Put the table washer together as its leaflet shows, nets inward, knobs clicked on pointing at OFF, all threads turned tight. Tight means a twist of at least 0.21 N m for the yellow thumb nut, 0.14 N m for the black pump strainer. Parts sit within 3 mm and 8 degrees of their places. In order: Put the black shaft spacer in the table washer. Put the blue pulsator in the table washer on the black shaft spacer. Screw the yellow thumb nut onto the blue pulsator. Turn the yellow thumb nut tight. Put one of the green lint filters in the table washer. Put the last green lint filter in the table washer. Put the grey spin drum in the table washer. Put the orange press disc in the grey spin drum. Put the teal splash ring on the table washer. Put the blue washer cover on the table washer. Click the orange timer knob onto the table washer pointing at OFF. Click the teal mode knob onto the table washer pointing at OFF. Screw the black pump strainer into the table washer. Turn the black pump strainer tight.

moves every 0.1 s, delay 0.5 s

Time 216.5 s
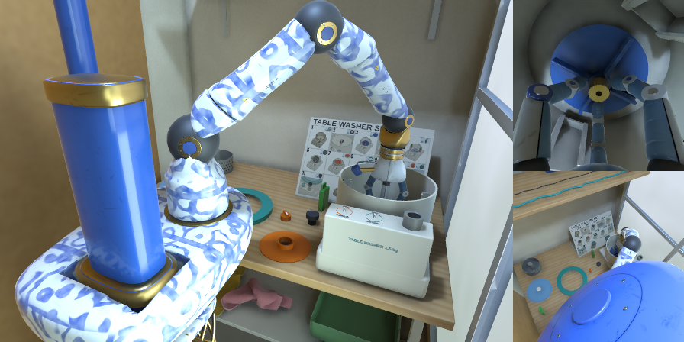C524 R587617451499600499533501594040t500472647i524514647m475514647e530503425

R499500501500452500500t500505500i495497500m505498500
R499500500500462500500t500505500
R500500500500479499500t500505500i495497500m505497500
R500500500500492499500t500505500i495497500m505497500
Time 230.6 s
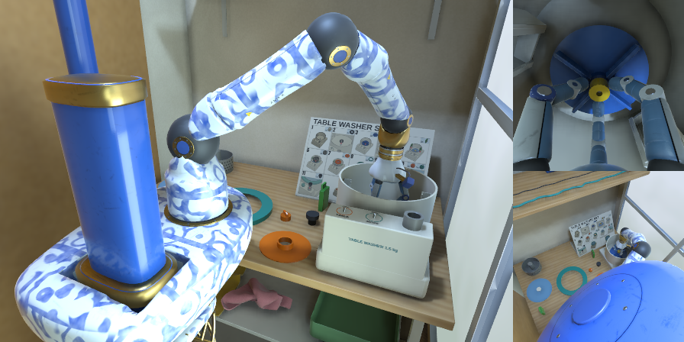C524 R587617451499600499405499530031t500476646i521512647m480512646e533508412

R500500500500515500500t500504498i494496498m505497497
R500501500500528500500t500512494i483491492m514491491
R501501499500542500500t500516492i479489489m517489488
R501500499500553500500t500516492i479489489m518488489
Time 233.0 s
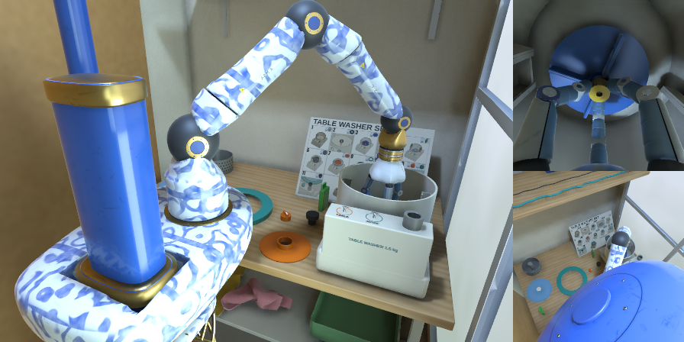C524 R586618450499600500570501429021t500482646i518510646m486509645e526501441

Rt500520490i471490484m520481484
hold
R501500500500501500500m520480484
R501500500500511500500t500519490
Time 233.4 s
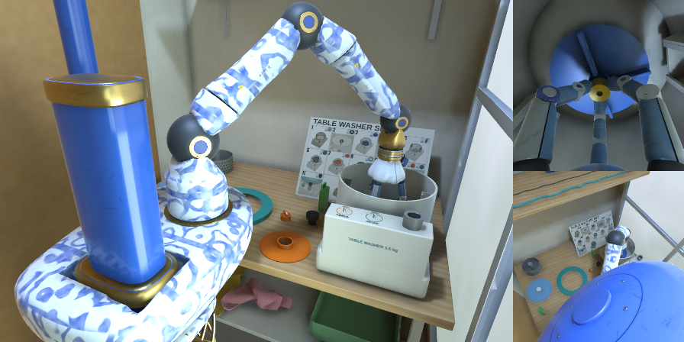C524 R586618451499600500514500401021t500482646i520508646m487510645e524502447

R501500501500522500500i470491484m519480484
R501500501500528500500
R502500500500527500500
R502500500500518500500i468493483m519481485
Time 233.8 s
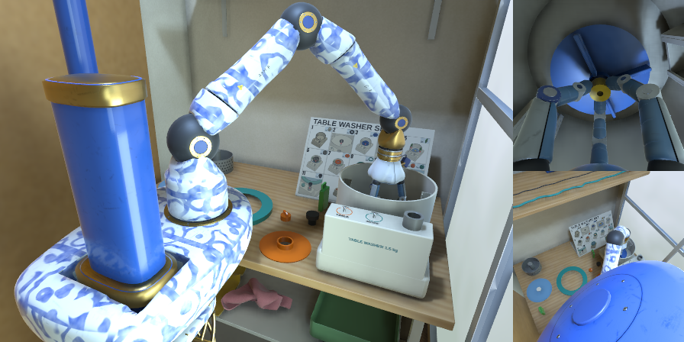C524 R586618451499600500511500401021t500483646i520508646m487510645e524502448

hold
hold
hold
R501500500500515500500
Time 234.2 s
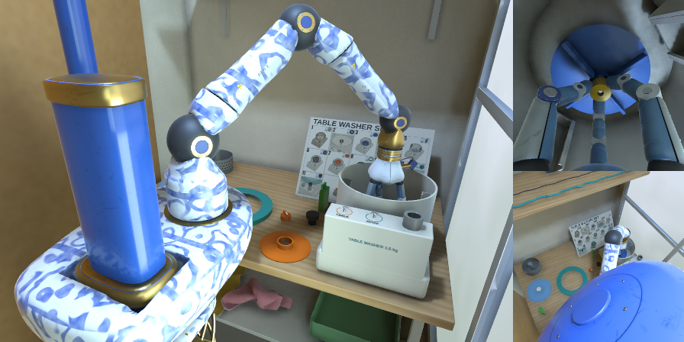C524 R586618451499600500480500402020t500483646i521507646m487508645e523502450

R501500500500529500500i468494483m519479484
R501500500500535500500
R501500500500534500500
R500500500500522500500i468496483m518477484
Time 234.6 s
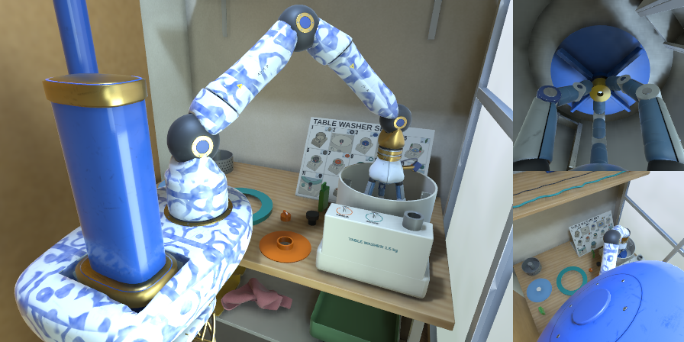C524 R586617451499600500470500405021t500483646i520508646m486509646e523503452

hold
Ri467498483m517474483
hold
Rt501514493i474496487m516481487
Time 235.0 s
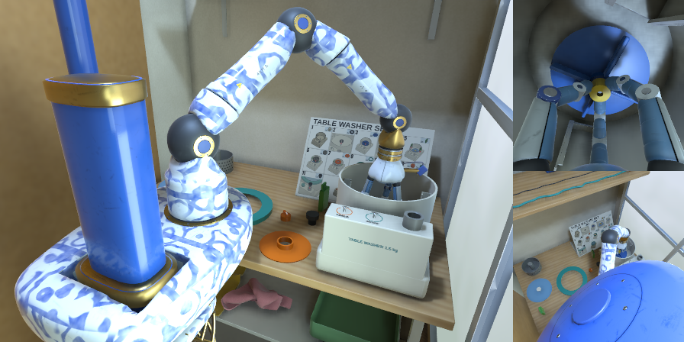C524 R586617451499600500436500423020t500483646i520507646m487511646e522504455

Rt500505498i491499497m505493497
Rt500499500i501500500m499500500
Rt500499500i501501500m499500500
Rt500498500i501502500m498500500
Rt500498500i501502500m498500500
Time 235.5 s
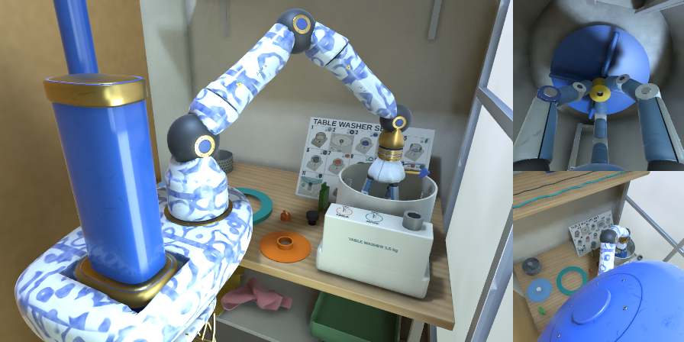C524 R586617451499600500427500432021t500483646i520506646m488512646e522504456

R500500500500501500500t500495500i504505500m493502500
Rt500493500i504506500m489502500
Ri501505500m491501500
Ri499503500
R500493500i499502500m496499500
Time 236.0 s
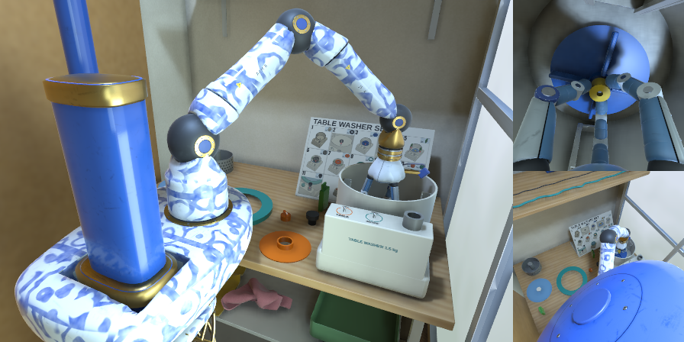C524 R586617451499600500427500432026t500480646i523507646m486513646e522504456

R500484500t500501500i498501500m498498501
R497470502501498498500t500503500i496499500m502497500
R492458505502496495500
R481449512503492489500t500500501i499500500m501500500
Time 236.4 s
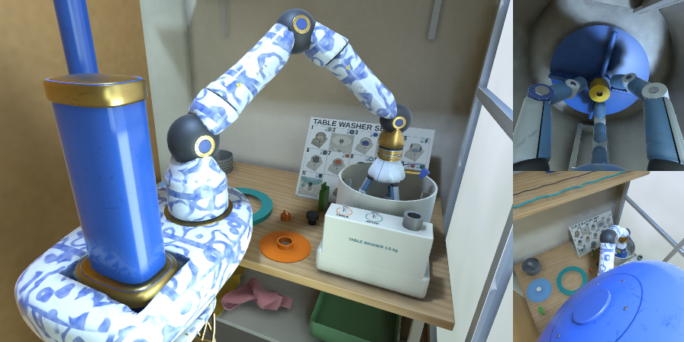C524 R586617451499600500426500433039t500473646i526512646m478516646e522504457

R471448520505488485500t500506498i492495497m509496497
R461455526504484485500t500501500i499499500m502499500
R454466530502482488500t500508497i491495496m509495496
R449483534500481493500t500498501i503502502m498501502
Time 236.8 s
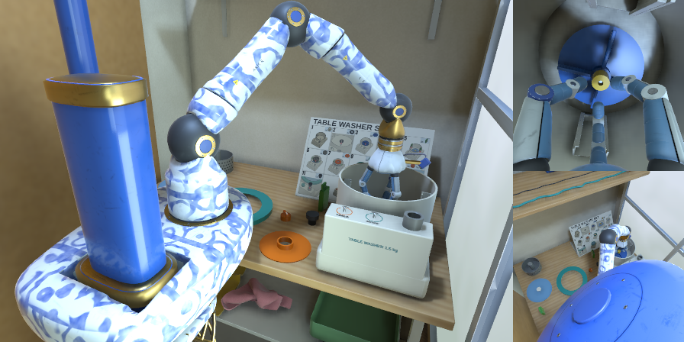C524 R586608452502600501427502431036t500474646i523513646m476513646e519501456

R447498536499481498500
R447511536497481502500
R446518534497482503500
R446521532498482503500
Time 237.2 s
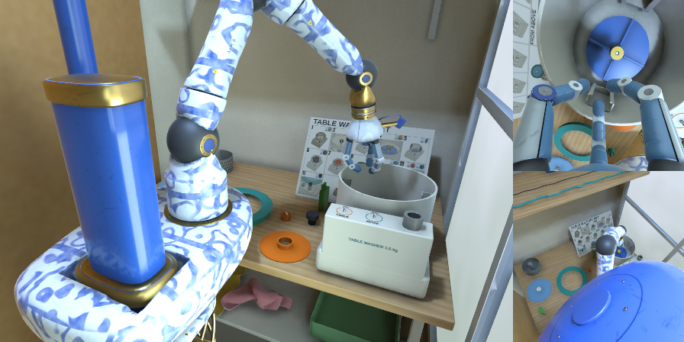C524 R573588461521597509444520419027t500478646i518510645m481511645e496483447

R445521531499482503500
R444520529499482503500
R442518527499482502500
R440515525500481501500
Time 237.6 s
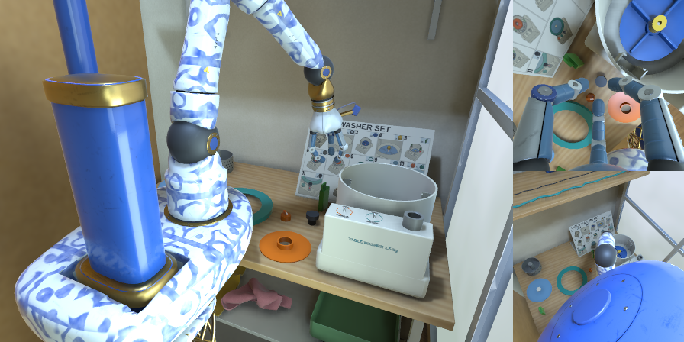C524 R551589476521597513469519407031t500476646i521512647m480512647e481477440

R439512523501482501500
R438510521501482502500
R437508519501482502500
R436505517500482502500
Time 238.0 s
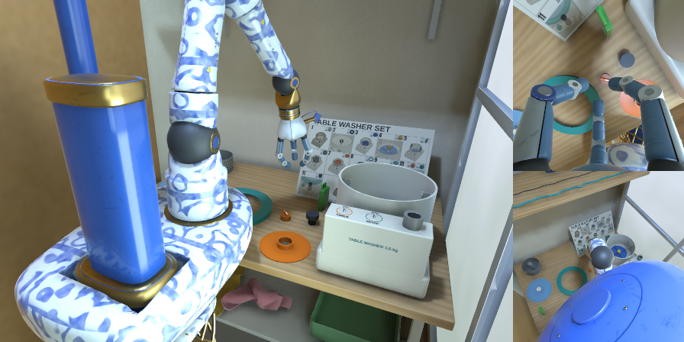C524 R527598489515598515494516402031t500476646i521512647m480512647e477476442

R435503515500482502500
R435502513501481502500
R434502510501481502500
R433502507502482503500
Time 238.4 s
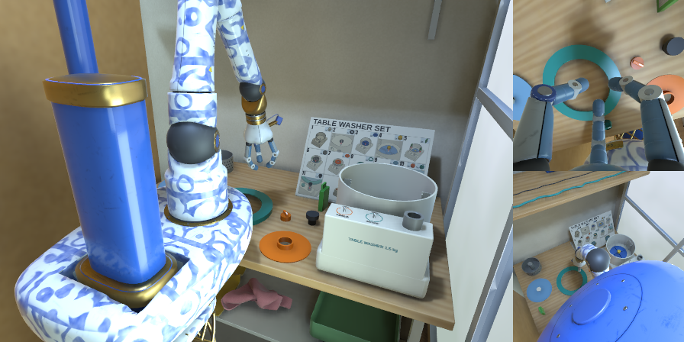C524 R501603498509598518520516403031t500476646i521512647m480512647e472476443

R433502504503482503500
R433503501503482503500
R433504500503481502500
R433504499503481502500
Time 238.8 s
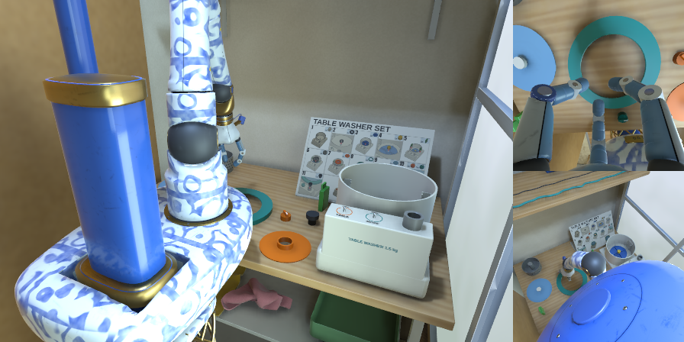C524 R474604504503598521545517412031t500476646i521512647m480512647e466476444

R433503499502482502500
R435504499500483501500
R440504499499484501500
R453503499499487500500
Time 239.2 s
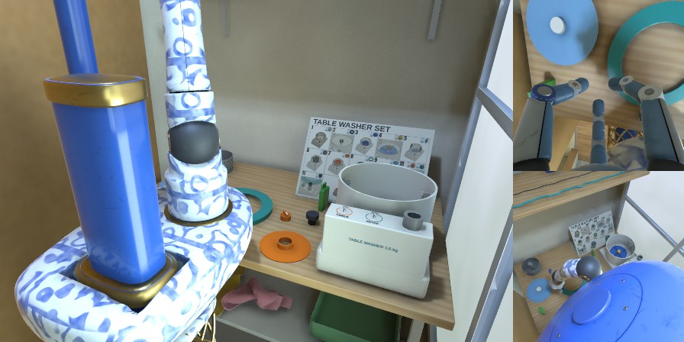C524 R446606506495597524566521428031t500476646i521512647m480512647e460477446

R469501500499492500500
R484500501499496501500
R495500501
hold
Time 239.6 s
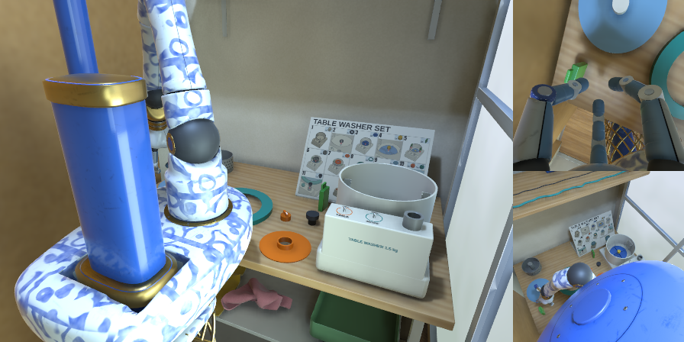C524 R419608505488597523582522448031t500476646i521512647m480512647e450479449

hold
R499503502497500498500
R497508504493500495500
R494515508489500492500
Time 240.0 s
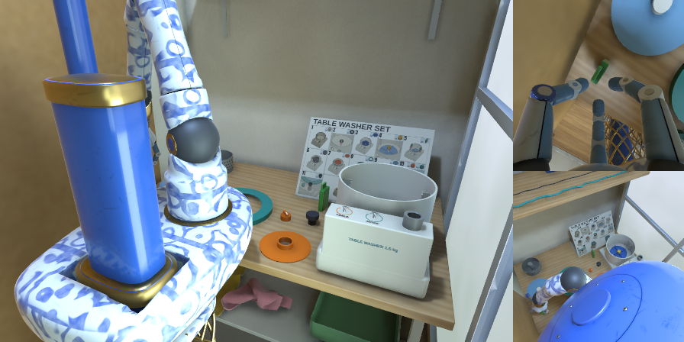C524 R407608505486597520587522456031t500476646i521512647m480512647e444482452

R493519510487499490500
R495521508489499491500
R497521504493500495500
R499518501497500498500
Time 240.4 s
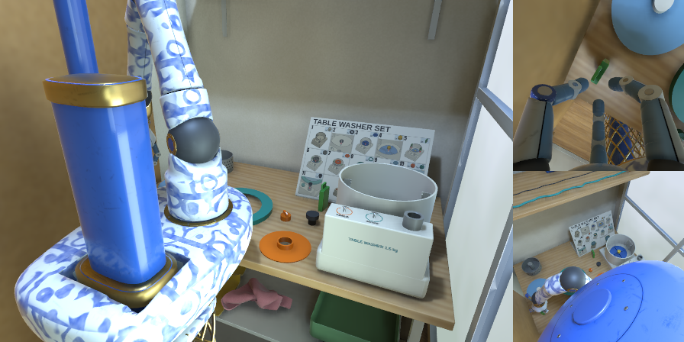C524 R407609505488598517588519456031t500476646i521512647m480512647e444482453

R500515501t500502500i497498500m503498500
R500509500t500504500i495497500m505497500e500505507
hold
Rt500504501i495497500m505497500
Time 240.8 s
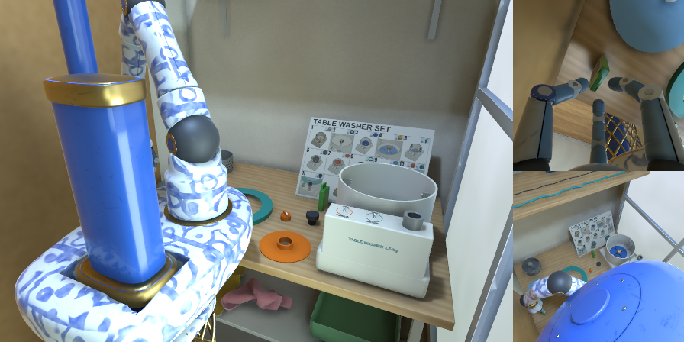C524 R405617508500600501589500455031t500476646i521512647m480512647e436491463

Rt500504501i495497500m505497500
Rt500505500i495497500m505497500
Rt500506500i495497500m505497500
R500500500t500506499i495497499m505497499
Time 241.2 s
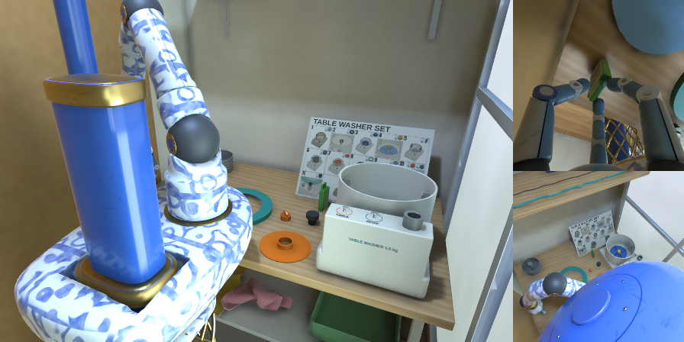C524 R405623508501600499589498455025t500479646i518510647m483510647e433495468

Rt500506500i495497500m505497500
Rt500500499i494497499m501499499
Ri495496499
Rt500504498i497498498m503498498
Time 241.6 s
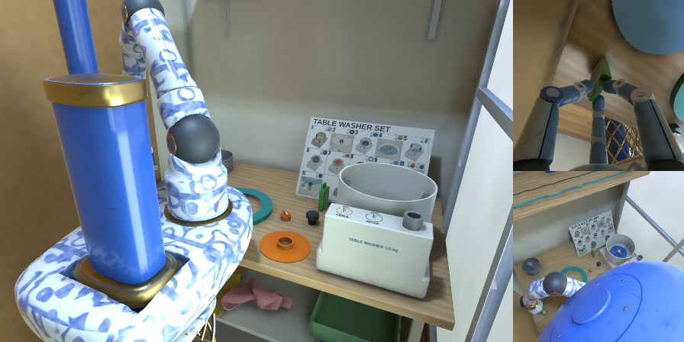C524 R405623508501600499589499455014t500484647i513507647m488507647e433495468

Rt500512496i491494494m511493495
R500499500t500518492i483489488m519489489
R501492500t500521488i478485482m523486483
R503483500501499501500m521486484
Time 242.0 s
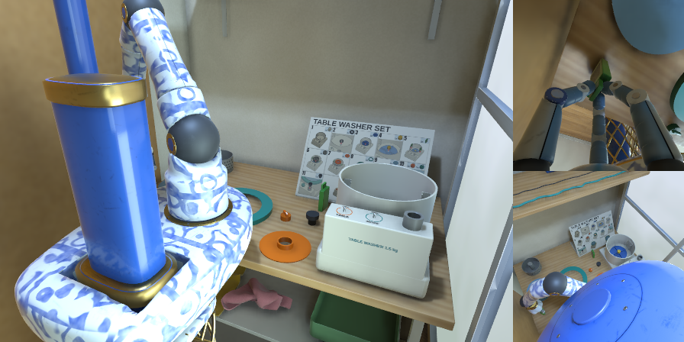C524 R405623508501600499589499455008t500485648i509506648m491506647e433495468

R514473498505494502500t500520489i479486483m520486484
R527468497510487504500i480486484
R545472495514478503500
R558481495515472501500
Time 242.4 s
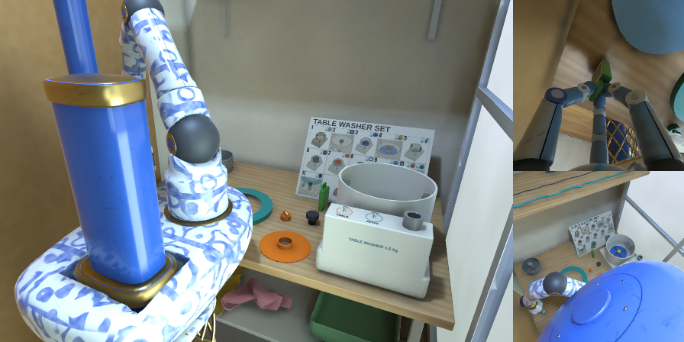C524 R405622508501600499589499455003t500488647i506505646m494505646e433495468

R564488495513469497500
R566492495509469493500
R565494495504469490500
R565494496501469488500
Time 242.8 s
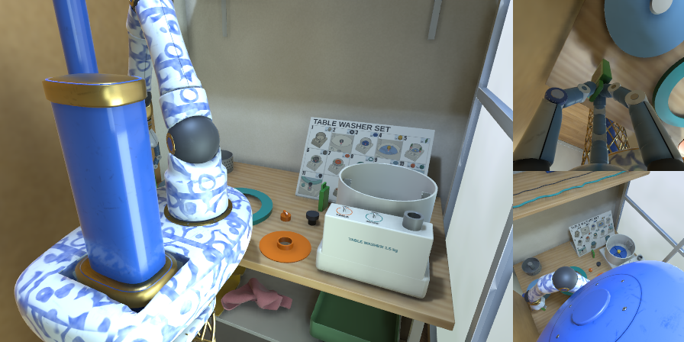C524 R413611508496599509594507468002t500488647i506505646m495505646e441487461

R566494496498468487500
R566494496497468487500
R566493496495468489500
R566491495494468490500
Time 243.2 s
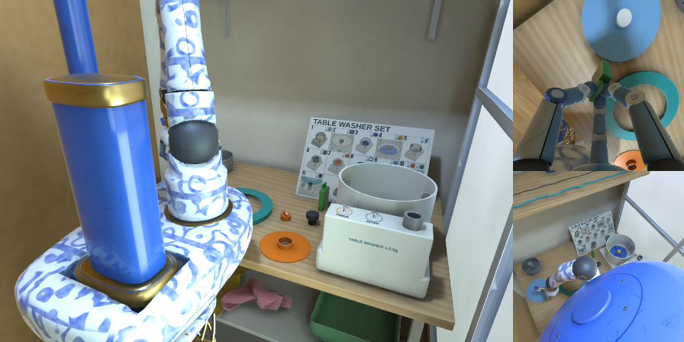C524 R439606506493597523599504513002t500488647i506505646m495505646e458478449

R566489493494468491500
R564487491493468493500i481485484m519485484
R563483489493468494500
R562480487493468496500
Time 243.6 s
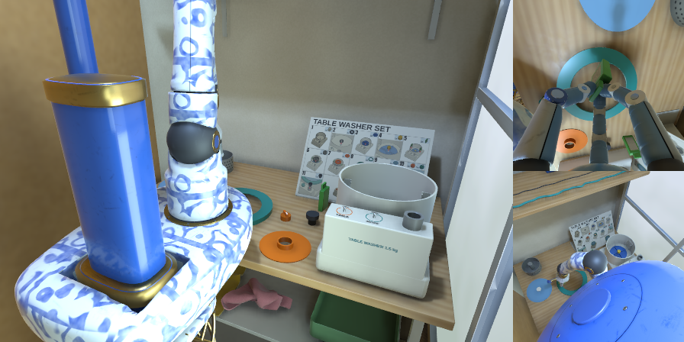C524 R466604504498598518582491556002t500488647i506505646m495505646e468476444

R560477483494469497500
R558475480494469498500
R557473478495469498500
R556471476496468499500
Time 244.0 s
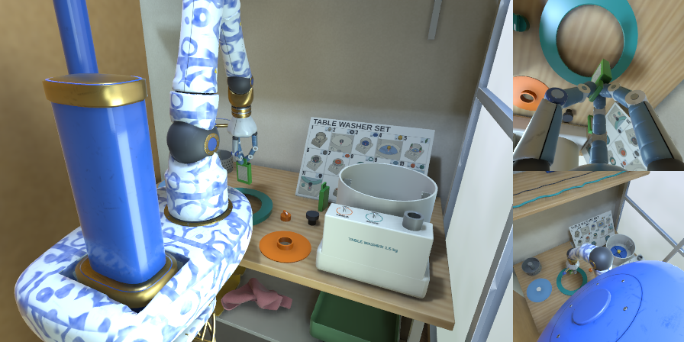C524 R493599500501600510546491588002t500488647i506505646m495505646e475476441

R553469474497468499500t501521488i481485485
R551468472498469498500
R549467470498469497500
R548468468498468497500
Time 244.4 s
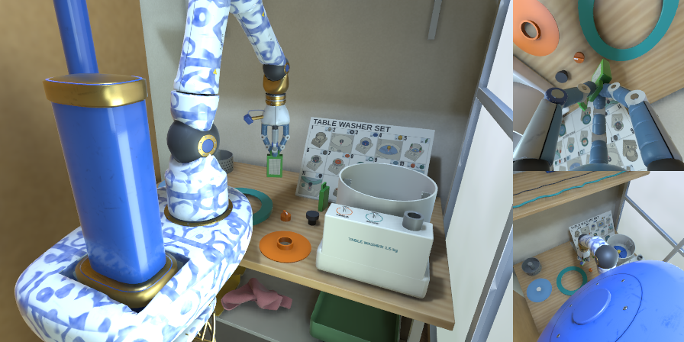C524 R518589492500600503502497600002t500488647i506505646m495505646e480476438

R548472466498467497500
R547481464498467498500
R539504468498469500500e525506495
R529525475497474501500
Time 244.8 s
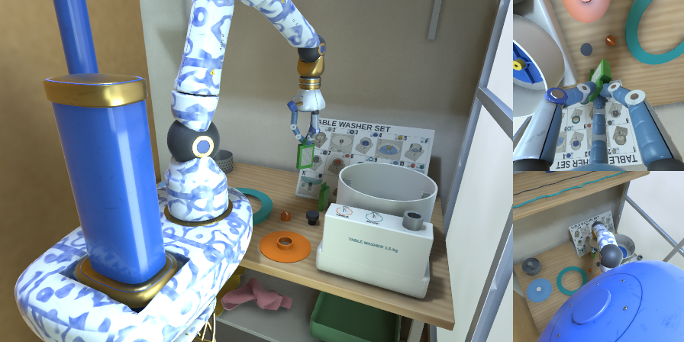C524 R540576481500600501458499591002t500488647i506505646m495505646e483476435

R516529486498484501500
R504522495499493501500
R498512500t501521488i482485486
hold
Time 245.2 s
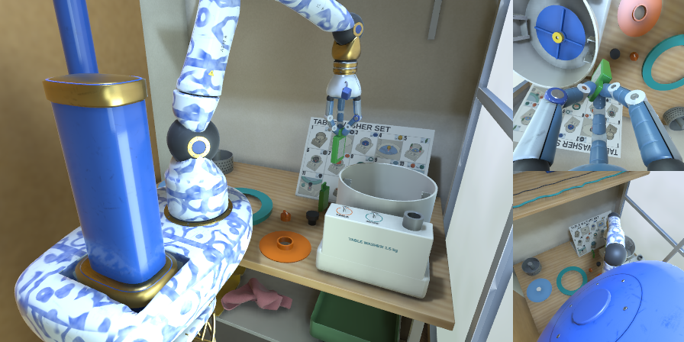C524 R560566466502600500421501561002t500488647i506505646m495505646e487477432

hold
hold
R497504501500500498500
R494508502500499497500
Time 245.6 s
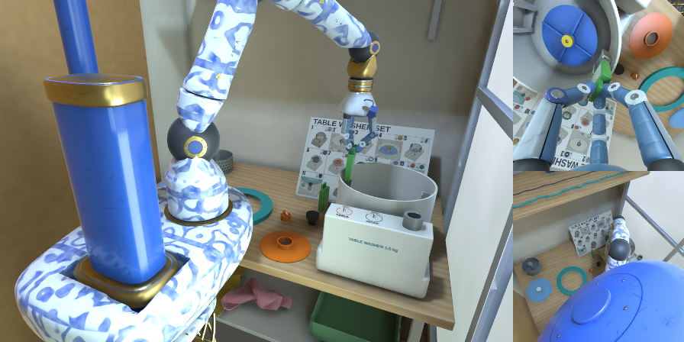C524 R565577461499600499410500544002t500488647i506505646m495505646e497480432

R495510502t501521488m518485485
R498510501500500499500t501521488
Rt501521488
Rt501521488
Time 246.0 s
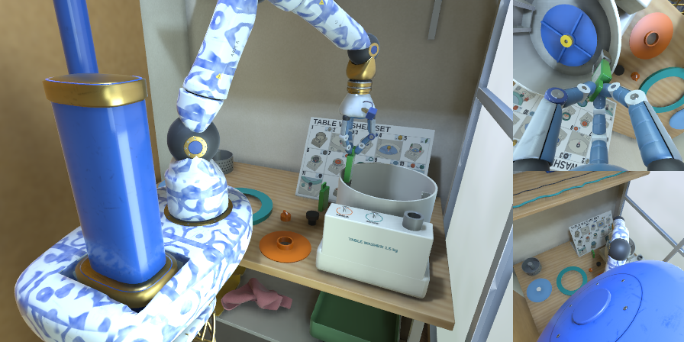C524 R565578461500600498410501544002t500488647i506505646m495505646e497480432

Rt501521488
R500500500t501521488
R500501500t501521487
R500507500t501521487
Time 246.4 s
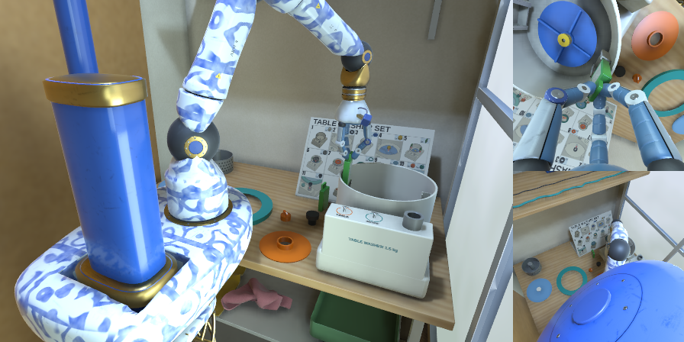C524 R563582462503600498410503543002t500488647i506505646m495505646e496480432

R500514500t501521487
R501519500501500502500t501521487i483485486
R501521500503500505500t501521487
R502520499506500510500t502521487
R502518499507500515500t502521487
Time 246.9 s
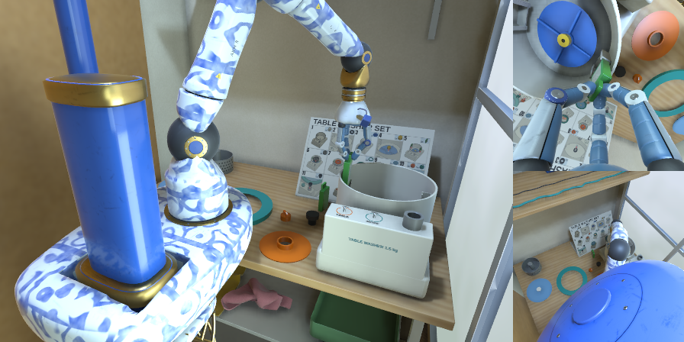C524 R563582462503600498410503543002t500488647i506505646m495505646e497480432

R503515499508500517500t502521487
R502512499508500516500t500519490i479486484m520486484
R501508499507500513500
R501505499505500510500i480486484m520486484
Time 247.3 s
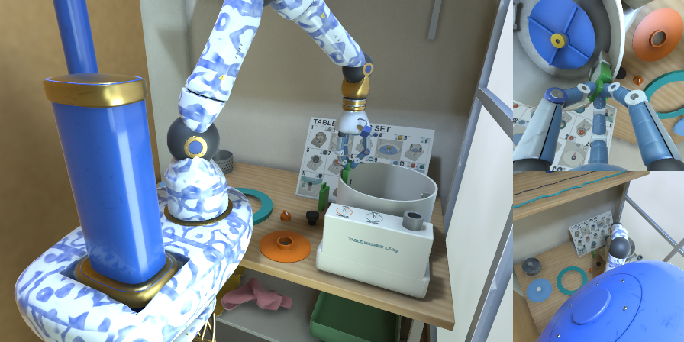C524 R563589462499600500410499543002t500488647i506505646m495505646e501482433

Rt500513493i486489489m513489489
Rt500502498i499496496m501496496
Rt500495501i508502500m492501500
Rt500494501i510502500m490502500
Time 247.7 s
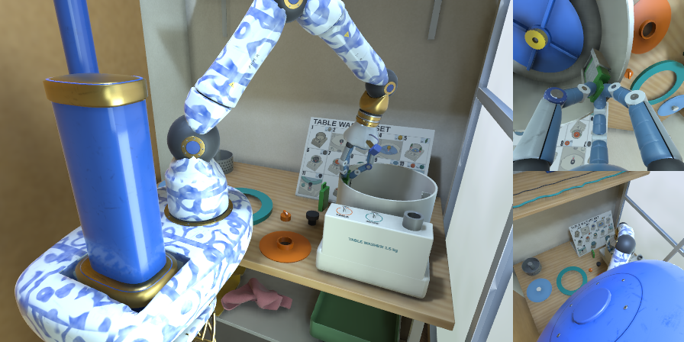C524 R564596462477597511413475542002t500489646i506506646m495506646e515489431

Rt500495501i511503501m490503501
Rt500496500i510503502m491503502
Rt500499500i510503502m491503502
Ri509504503m492503503
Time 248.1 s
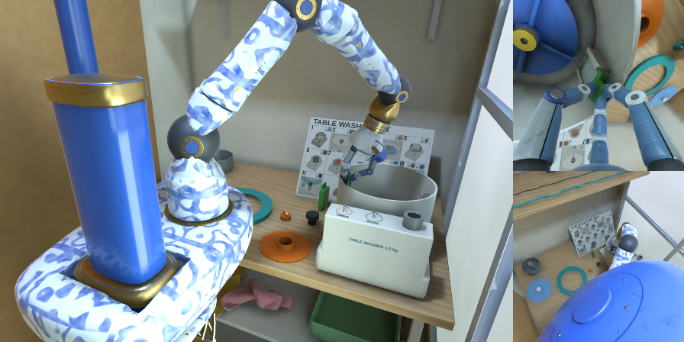C524 R564597462469594515415466541004t500488646i506507646m494507646e519493429

R499500500t500501500i509504503m492504503
R501494499t500501500i509504503
R503485499500501500500t500497500i512506503m489506503
R503472500499505496500t500494500i512507502m489507501
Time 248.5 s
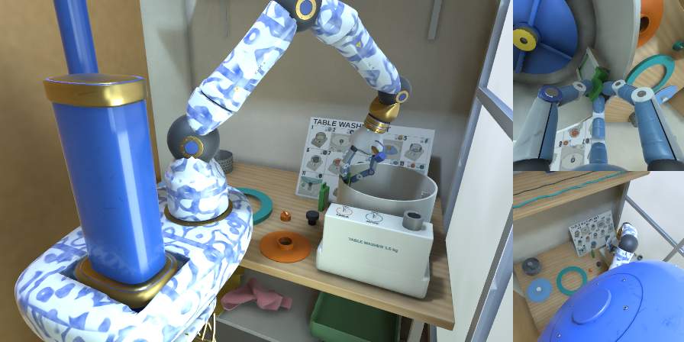C524 R564597462469594515416465541014t500482647i512507645m488507645e519493429

R501465503497512492500i506505500m494504500
R495472510496524486500i498501499m501500499
R490485516496535481500i495498499m504498499
R488494519499542480500i495498499m505498499
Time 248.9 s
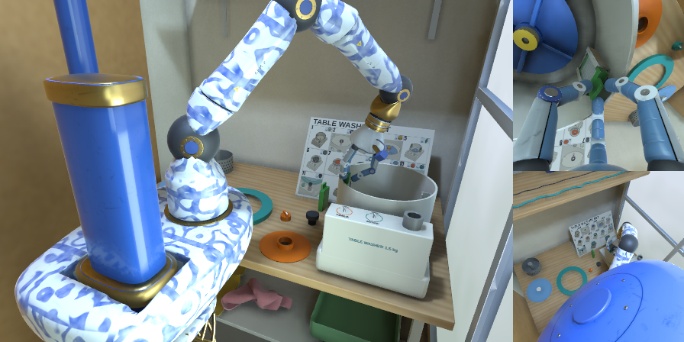C524 R564595461469594515416465541023t500482647i519509647m482509647e519493429

R488500521503545483500
R488504521508547488500
R489507522512548492500
R489509521516548497500
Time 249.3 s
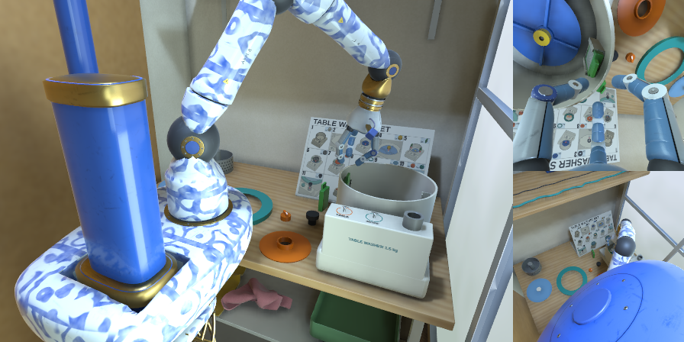C524 R564584464487598517425480563037t500476647i525514647m475513647e508485429

R490511521519547500500
R492514520521546504500
R492516519522545507500
R493517518521545510500
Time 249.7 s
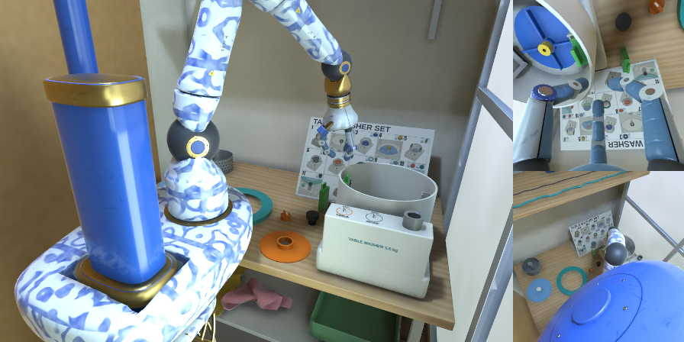C524 R560585473521596518476487596032t500476647i521512646m479512647e489477432

R494518517520545513500
R495519516519544515500
R496519515518544516500
R496519515517545516500
